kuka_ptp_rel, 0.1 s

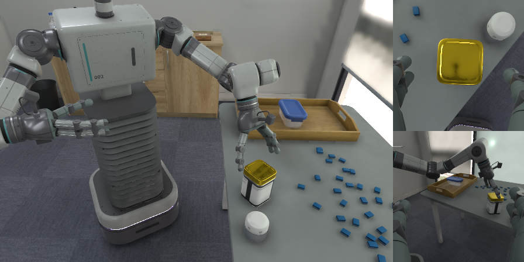R joints 46 38 -7 107 125 -80 41, 575 -148 1068, -7 99 -7, 100 8 2, 126, tips 0 -75 146, 12 74 147, -12 74 147. L joints 68 33 -32 84 -141 95 -61, 741 257 901, 43 5 -90, 12 -99 0, 122, tips 0 70 146, 12 -69 147, -12 -69 147. Torso joints 167. Camera 1168 -178 1383, -73 39 -56, 47 89 1

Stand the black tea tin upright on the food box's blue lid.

L: PTP_REL {A1 -0.93, A2 -0.13, A3 -0.55, A4 -0.94, A5 -0.39, A6 -1.89, A7 -0.07}
L: GRIP(103.3)
L: SET_thumb({thumb_x 0.0, thumb_y -2.0, thumb_z 0.3})
L: SET_index({index_x 0.0, index_y 3.2, index_z 0.3})
L: SET_middle({middle_x 0.0, middle_y 3.2, middle_z 0.3})
